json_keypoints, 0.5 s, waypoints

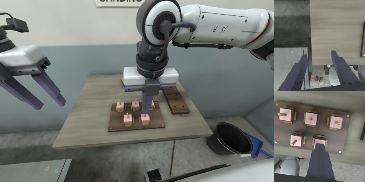R 333 -88 88, 1 0 -100, -13 -99 -1, 0. L 388 218 138, 0 0 -100, 0 -100 0, 57. Base. Head -12 44. Camera 149 -17 370, 70 -15 -69, -21 -98 0
{"right": {"points": [331.7, -89.0, 208.0, 334.1, -78.5, 88.1, 331.5, -98.4, 87.9]}, "left": {"points": [388.0, 218.6, 258.2, 387.9, 179.8, 138.2, 388.1, 257.1, 138.1]}, "base": [0.0, 0.0, 0.000], "head": [-0.211, 0.768]}

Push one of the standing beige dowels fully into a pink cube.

{"right": {"points": [329.7, -89.1, 188.1, 330.9, -79.3, 68.1, 328.4, -99.1, 68.2]}, "left": {"points": [389.0, 218.2, 257.9, 388.7, 179.4, 137.9, 389.0, 256.7, 137.8]}, "base": [-0.1, 0.1, 0.000]}
